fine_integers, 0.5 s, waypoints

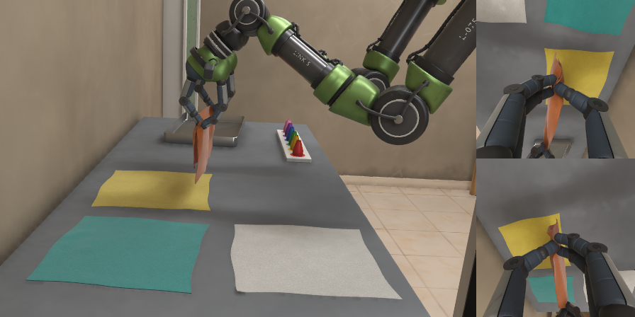R 625 -102 187, 8 0 -100, -100 6 -8, 0, tips 0 -5 142, 12 7 144, -12 7 144. L 627 91 187, 8 0 -100, 100 4 8, 0, tips 0 6 142, 12 -7 144, -12 -8 144. Base. Camera 502 1070 397, 5 -96 -28, -100 -6 5
62495,-10154,18657,-21194,22441,-858,0,0,-490,14171,1151,651,14391,-1152,713,14391,62726,9121,18730,21289,22247,844,0,0,554,14179,1152,-657,14391,-1151,-829,14445,0,0,0

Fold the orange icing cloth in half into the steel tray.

70904,-9929,18945,-21064,22111,-1305,0,0,1537,12866,1152,-983,13530,-1152,-881,13565,71036,9345,19111,20995,22062,1315,0,0,-1420,12949,1152,895,13632,-1151,892,13541,-6,5,1
